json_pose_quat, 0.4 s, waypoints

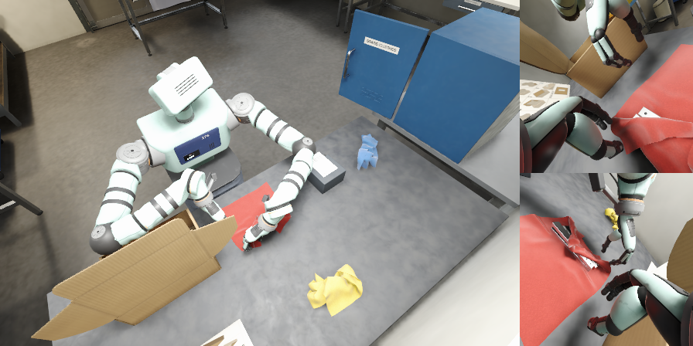R 401 -75 77, -17 -2 -99, 98 15 -17, 40, tips 12 13 105, 18 65 106, 3 65 105. L 532 -12 41, 0 -2 -100, 1 100 -2, 30, tips 12 -18 105, 18 -61 106, 3 -61 105. Base. Camera 884 -138 925, -54 28 -79, 54 84 -7
{"right": {"position": [0.401, -0.075, 0.077], "rotation": [0.056, -0.651, -0.755, 0.062], "gripper": 0.040, "thumb": [0.012, 0.013, 0.105], "index": [0.018, 0.065, 0.106], "middle": [0.003, 0.065, 0.105]}, "left": {"position": [0.532, -0.012, 0.041], "rotation": [0.001, -0.006, -1.000, 0.009], "gripper": 0.030, "thumb": [0.012, -0.018, 0.105], "index": [0.018, -0.061, 0.106], "middle": [0.003, -0.061, 0.105]}, "base": [0.000, 0.000, 0.000]}

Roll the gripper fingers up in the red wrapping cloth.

{"left": {"position": [0.529, -0.015, 0.012], "gripper": 0.033, "thumb": [0.013, -0.016, 0.105], "index": [0.018, -0.062, 0.106], "middle": [0.003, -0.062, 0.105]}}
